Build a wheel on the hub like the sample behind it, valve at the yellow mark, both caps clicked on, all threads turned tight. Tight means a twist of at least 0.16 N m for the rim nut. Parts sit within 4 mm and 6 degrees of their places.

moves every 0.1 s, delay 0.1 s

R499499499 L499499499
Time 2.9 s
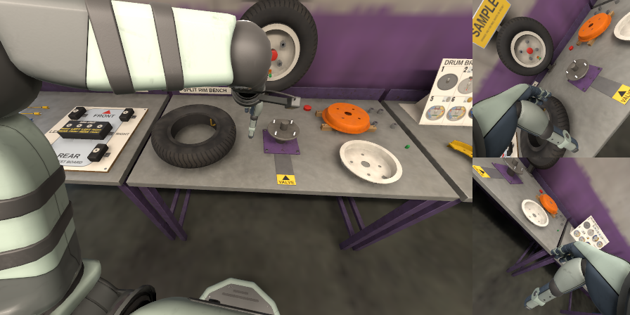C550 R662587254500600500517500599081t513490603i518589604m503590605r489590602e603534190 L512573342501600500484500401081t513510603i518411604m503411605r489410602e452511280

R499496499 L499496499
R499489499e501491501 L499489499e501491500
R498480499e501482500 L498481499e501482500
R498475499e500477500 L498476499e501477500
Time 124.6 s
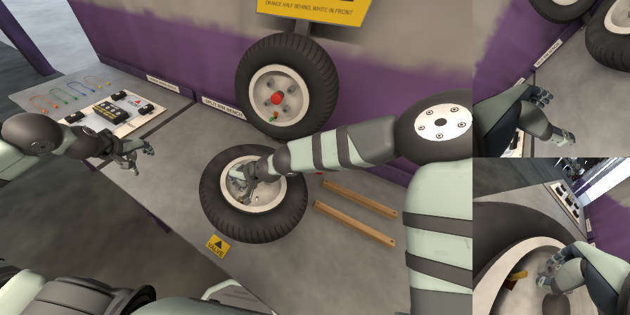C550 R502633330500600500428500569015t513520605i513559605m505536562r491534555e561534286 L427610337500600500478500402070t513502605i518419605m503419605r490419602e380561263

R502499500500485500500
R501499499500494500500
hold
hold
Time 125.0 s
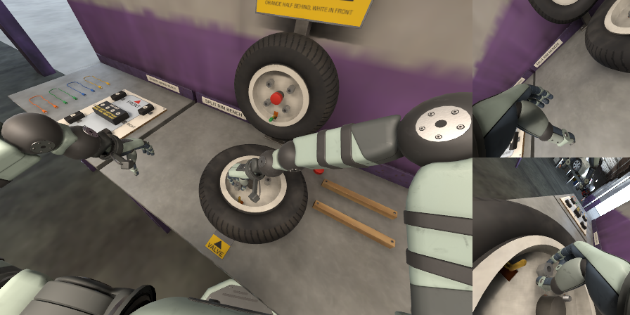C550 R502633330501600500416500554015t513520605i513559605m505536562r491534555e563535286 L427610337500600500478500402070t513502605i518419605m503419605r490419602e379561263

hold
hold
R501501500t500504500i500496500
R500501500500501501500t500507500i500493500
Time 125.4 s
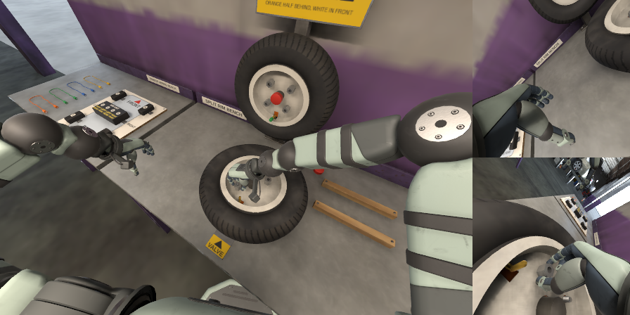C550 R502633330501600500416500554015t513520605i513559605m505536562r491534555e563535286 L427610337500600500478500402070t513502605i518419605m503419605r490419602e380561263

R499501499t500505500i500492500
R499500499500503500500t500501500i500498500
R500500499500512500500t501515495i502487495m500500499r500500499
R501500499500521500500t503529488i505475488m500500497r500500498
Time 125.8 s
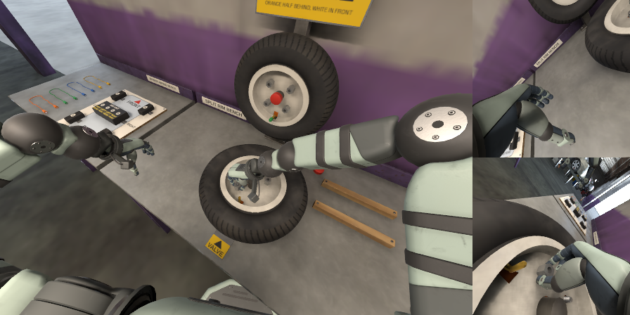C550 R502633330500600500418500558011t513522605i513554606m505536562r491534555e562535286 L427610337500600500478500402070t513502605i518419605m503419605r490419602e379561263

R500499499501526500500t505537481i507467481e488496499
R500498499501528500500t504530487i505474488m500500497r500500498
R501498499501527500500t505522492i504482493m500500497r500500498
R501498500501525500500t507520493i503483493r500500498
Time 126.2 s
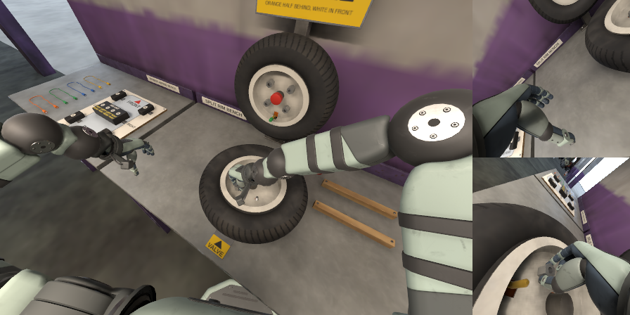C550 R502634330500600500441500581007t509525604i513552605m505537559r491534553e558534286 L427610337500600500478500402070t513502605i518419605m503419605r490419602e379561263

R501498499501523500500t509524491i502479491m500500497r500500498
R500498499500521501500t510527488i501476488r500500498
R500498499500520500500t512530486i504473486m500500498r500500498
R501498499501519500500t514534483i506471484m500500498r500501498
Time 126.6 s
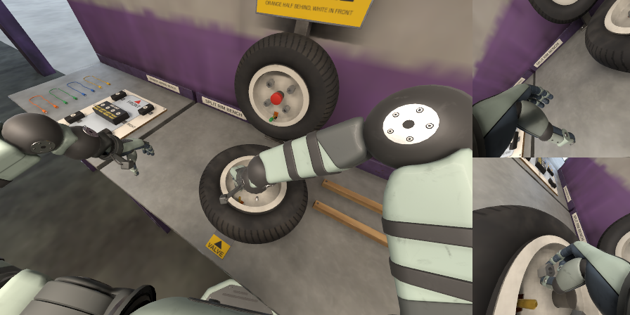C550 R502634330500600500474500597007t505525604i513551605m505537556r491534550e547533284 L427610337500600500478500402070t513502605i518419605m503419605r490419602e380561263

R502498498501514500500t515535482i506471484m500500498r500501498
R502498498500510500500t517535482m500501498r500501498
R502498499500508500500i505471483
R501498498500507500500
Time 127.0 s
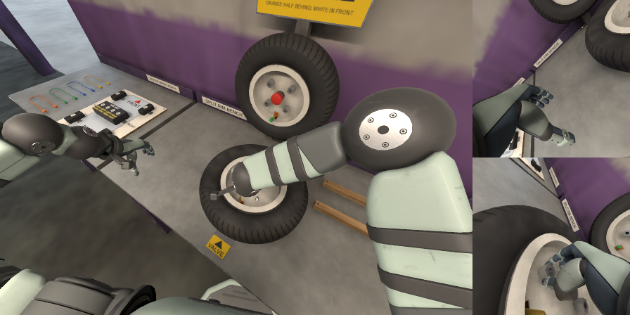C550 R502634330500600500492500600006t504526603i515551604m505537553r491535548e542533284 L427610337500600500478500402070t513502605i518419605m503419605r490419602e380561263

R501498498500507500500t519535481r500501499e496504502
R501498498500507500500
R501499498500498500500t521535481i505471484e499500500
hold
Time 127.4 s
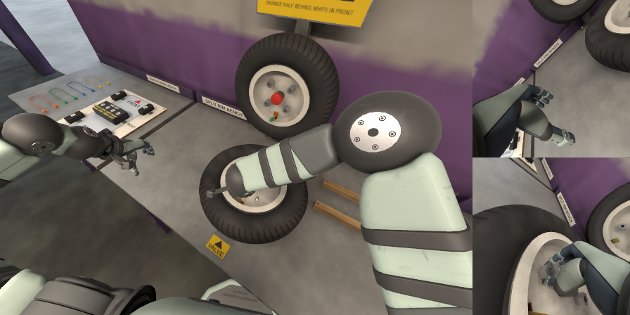C550 R502634330500600500500500600006t503526603i515551604m505538553r491536547e541534284 L427610337500600500478500402070t513502605i518419605m503419605r490419602e380561262

hold
Rt521535480
hold
Rt515525490i503480491
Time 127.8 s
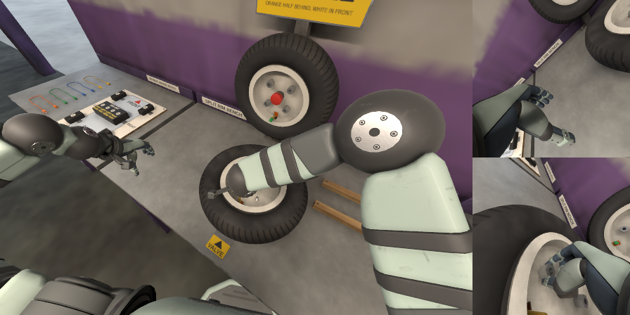C550 R502634330500600500496500600006t504526603i514551605m505538553r491536547e541533284 L427610337500600500478500402070t513502605i518419605m503419605r490419602e380561263

R501498499t504506499i500495498
R501497499t500499500i501500500
Ri501501500
R502493498t501500500
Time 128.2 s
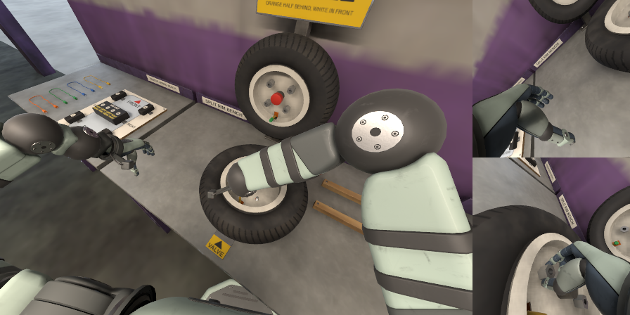C550 R502634330500600500496500600010t503523603i514553605m505538553r491536547e541533284 L427610337500600500478500402070t513502605i518419605m503419605r490419602e380561263

R501482498t501500500i501500500
R503471498500501500500t501497500i501502500
R510463496500503500500t504491500i500508500m500499504r500499503
R522463492500507500500t506490501i499512501m500499506r500498505
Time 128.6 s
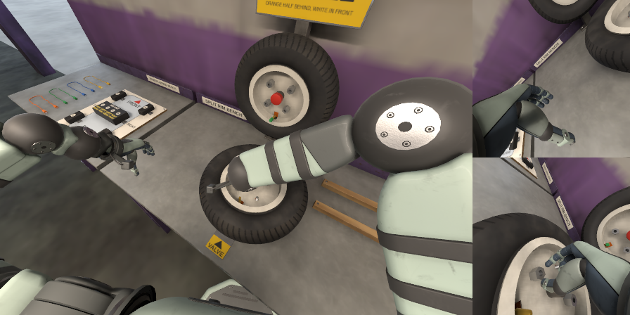C550 R504623329500600500498500600014t505520603i515556605m505537554r491536547e545526279 L427610337500600500478500402070t513502605i518419605m503419605r490419602e380561263

R541475485500513500500t506492501i498511500m500499506r500498506
R557489480500518500500t505496501i499505500m500500505r500499505
R565497478500520500500i499501500m500500504r500499504
R567499478500520500500
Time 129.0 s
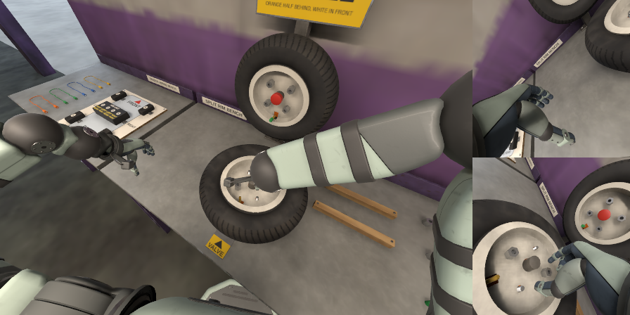C550 R524617322500600500521500598026t512513605i513566605m505536561r491534554e556518272 L427610337500600500478500402070t513502605i518419605m503419605r490419602e380561263

R566500478500520500500
R566501477500521500500e531496488
R565502477500521499500e532499489
R566504477500521499500
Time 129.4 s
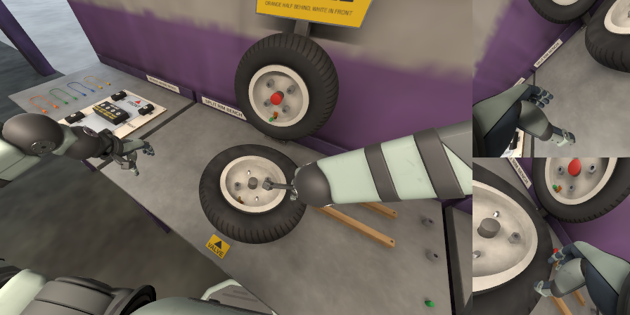C550 R551618313500600500549500587026t512512605i513566606m505536562r491533555e569516267 L427610337500600500478500402070t513502605i518419605m503419605r490419602e379561263

R566506478500520499500
R565508478500520500500
R565509477500520500500
R565511477500520499500
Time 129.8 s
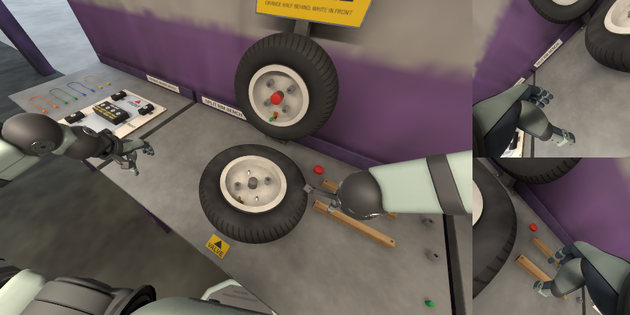C550 R578621304499600500572500569026t512512605i513566606m505536562r491533555e584518260 L427610337500600500478500402070t513502605i518419605m503419605r490419602e379561263

R564513477500520499500e540516485
R564514478500520500500
R564514478500520500500
R565514477500520499500
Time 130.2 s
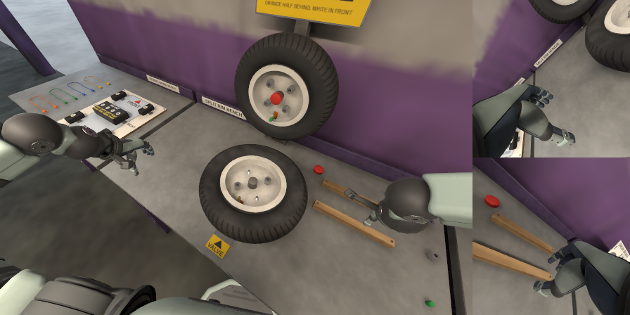C550 R601626296499600500587501549026t512512605i513566606m505536562r491533555e597523255 L427610338500600500478500402070t513502605i518419605m503419605r490419602e379561263

R564514477500520499500
R564514477500520499500e528522476
R563514478501520499500
R562514478500520499500
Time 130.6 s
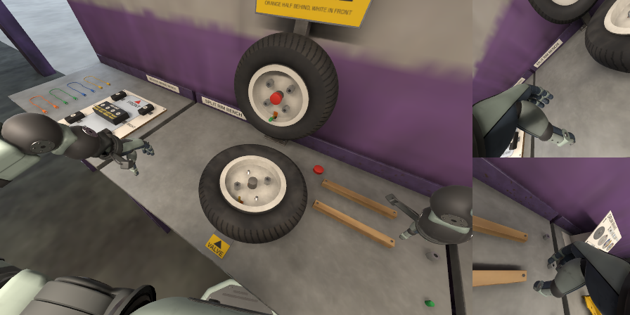C550 R627633287500600500597500522026t512512605i513566606m505536562r491533555e610531244 L427609338500600500478500402070t513502605i518419605m503419605r490419602e379561263

R559513479500518500500
R550511482500516500500
R537508486500512499500
R524505491500508499500
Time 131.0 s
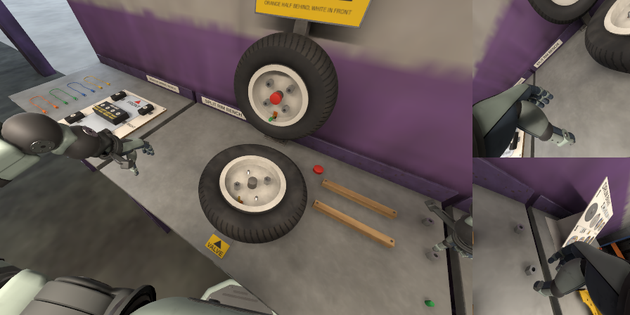C550 R651639279500600499600500496026t512512605i513566606m505536562r491533555e617540238 L427609338500600500478500402070t513502605i518419605m503419605r490419602e379561263

R511502495e504506498
hold
hold
hold
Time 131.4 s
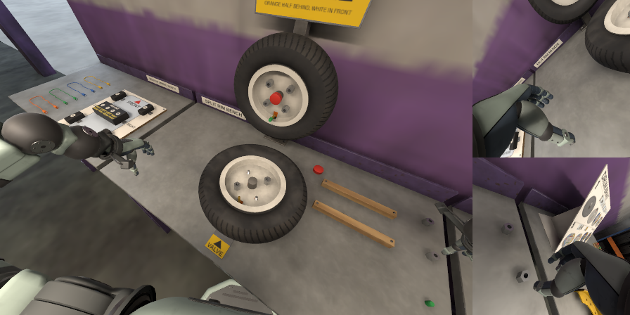C550 R655640278500600500600500492026t512512605i513566606m505536562r491533555e618541237 L427609338500600500478500402070t513502605i518419605m503419605r490419602e379561263

hold
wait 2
R498499500
hold
hold
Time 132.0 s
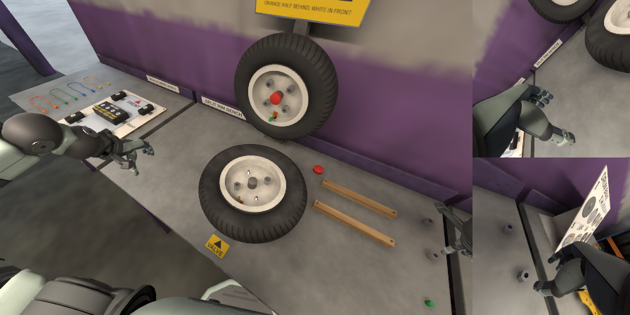C550 R654639278500600500600500493026t512512605i513566606m505536562r491533555e618541238 L427610338500600500478500402070t513502605i518419605m503419605r490419602e379561263

hold
R498510501501505500500
R496520504501510500500
R496529504500511500500
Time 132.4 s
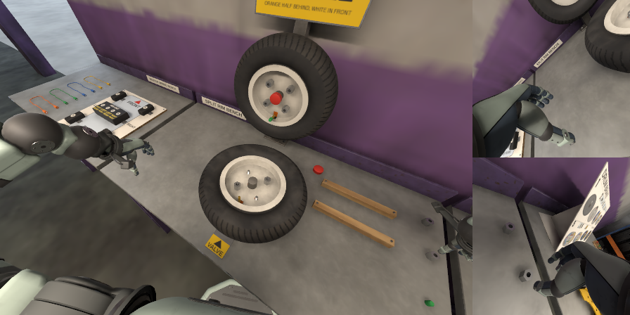C550 R654643279500600500599500486026t512512605i513566606m505536562r491533555e619544243 L427609338500600500478500402070t513502605i518419605m503419605r490419602e379561264

R497531504500509500500
R498528501500505500500
R499520499
R500510499
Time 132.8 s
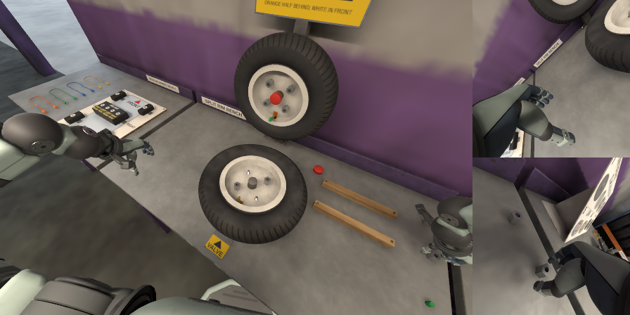C550 R653654279500600499597500477026t512512605i513566606m505536562r491533555e618550250 L427610337500600500478500402070t513502605i518419605m503419605r490419602e379561263

R499503499501500500500
hold
hold
R500499499
hold
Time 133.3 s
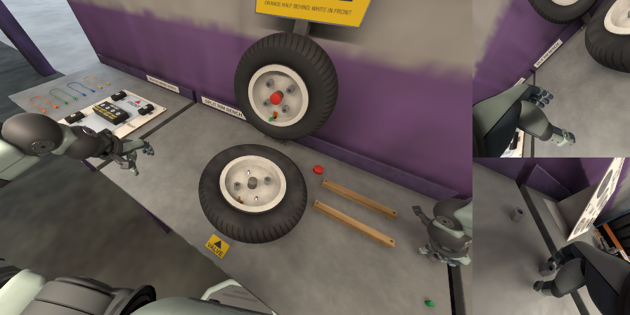C550 R653656280500600500597500477026t512512605i513566606m505536562r491533555e619552251 L427610338500600500478500402070t513502605i518419605m503419605r490419602e379561263

hold
R502499498t501503500i500498500
R504499498t501506500i500494500
Rt501509500i500491500
Rt500511500i500489500
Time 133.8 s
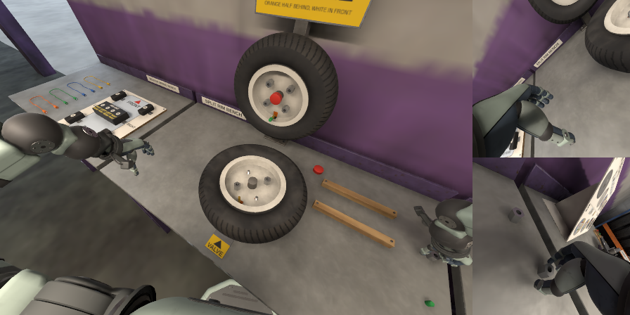C550 R654656279500600500597500477019t513517605i513561606m505536562r491533555e619552251 L427609338500600500478500402070t513502605i518419605m503419605r490419602e379561263

Rt500504500i500497500
Rt500508498i501491498m500500499
Rt501517495i502482494m500500498r500500498
Rt502526490i504474489m500500497
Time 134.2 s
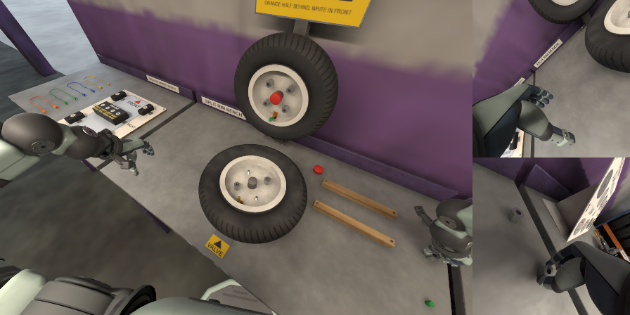C550 R654656279500600500597500477009t513524604i513554605m505536562r491533555e619552251 L427610338500600500478500402070t513502605i518419605m503419605r490419602e379561263

Rt503525490m500500497r500500497
R500497499t503526489i505476489m500500497
R499486499t503525490i503475489r500500498
R496475500500498500500m500500497r500500498
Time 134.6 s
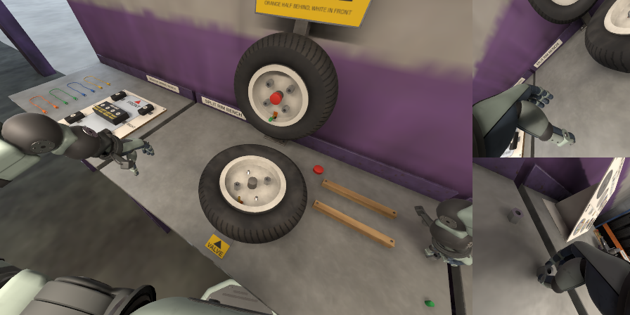C550 R654654279500600500597500477007t513525604i513553605m505537558r491533552e619551250 L427610337500600500478500402070t513502605i518419605m503419605r490419602e379561263

R483471507500490500500r500500498
R469473514500481500500e494479490
R459477518499475500500m500500498r500501498e493481493
R455481520499472500500
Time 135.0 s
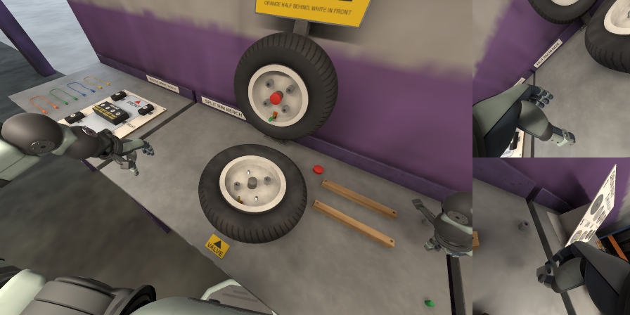C550 R645644284500600500600500495007t512525604i514553605m505537555r491533550e617544246 L427609338500600500478500402070t513502605i518419605m503419605r490419602e379561263

R454483521500472500500
R454484521500472500500t504525490m500501499r500501498
R454484521500472500500
R455484520500472500500e494490499
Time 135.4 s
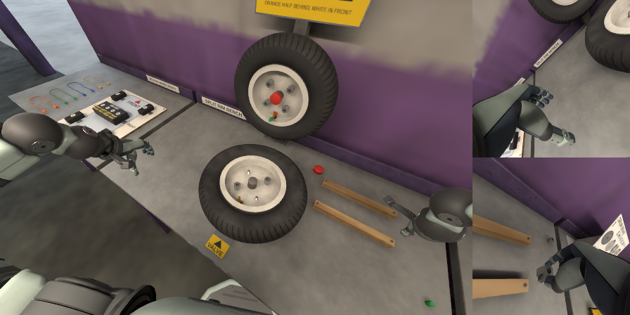C550 R624636294501600500592500540008t512525604i514553605m505537553r491535547e613535245 L427610338500600500478500402070t513502605i518419605m503419605r490419602e379561263

R455484521500472501500e495492498
R455485521499472501500e495492499
R455484521499472501500
R455484521500472501500
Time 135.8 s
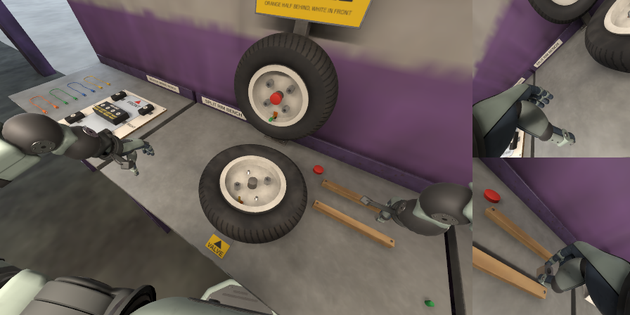C550 R607630302500600499571500570008t512525604i514553605m505538553r491535547e611532245 L427610338500600500478500402070t513502605i518419605m503419605r490419602e379561263

R454484521500472500500
R454484521500472500500t505525490m500500499r500501500
R454484521500472501500
R455485521500472501500
